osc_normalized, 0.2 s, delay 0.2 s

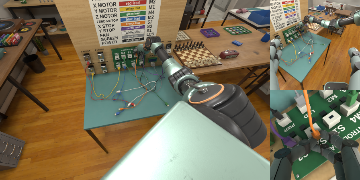R 678 -612 199, 69 -12 -71, 62 62 49, 0, tips 0 -5 142, 12 16 149, -12 -3 141. L 430 127 554, 0 -96 -29, -100 0 0, 126, tips 0 75 145, 12 -74 147, -12 -74 147. Base. Camera 108 -52 746, 45 -42 -78, -68 -73 0

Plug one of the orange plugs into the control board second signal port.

[-0.009, 0.006, -0.008, 0.000, 0.000, 0.000, 1.00, 0.000, 0.000, 0.000, 0.000, 0.000, 0.000, 0.000, 0.000, 0.000, 0.000, 0.000, 0.000, 0.000, 0.000, 0.000, -1.00, 0.000, 0.000, 0.000, 0.000, 0.000, 0.000, 0.000, 0.000, 0.000, 0.000, 0.000, 0.000]
